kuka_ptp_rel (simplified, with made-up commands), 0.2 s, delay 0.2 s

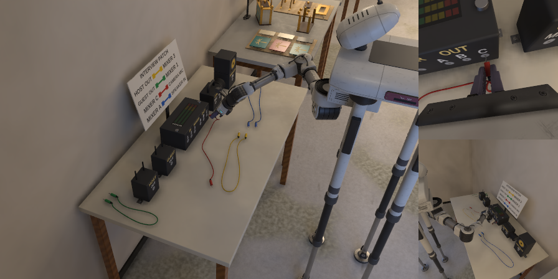R joints 67 92 -105 116 50 -55 65, 801 -75 52, 61 0 -79, 0 -100 1, 11. Torso joints 638. Base. Camera 138 1508 1361, 30 -70 -65, -92 -40 0

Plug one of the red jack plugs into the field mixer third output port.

PTP_REL {A1 -0.41, A2 -0.13, A3 0.06, A4 -0.87, A5 0.30, A6 0.21, A7 -0.48}
GRIP(1.3)
